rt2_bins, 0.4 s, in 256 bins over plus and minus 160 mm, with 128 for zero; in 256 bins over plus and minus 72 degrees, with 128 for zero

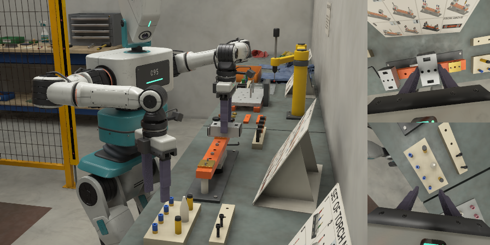R 470 -428 137, 0 0 -100, 95 -32 0, 67. L 436 26 197, -1 1 -100, 32 -95 -1, 58. Base. Camera 1136 -1291 649, -53 80 -28, 83 55 -1

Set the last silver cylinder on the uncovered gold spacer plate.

0 128 128 128 128 128 128 122 126 56 116 128 128 128 160 128 128 128
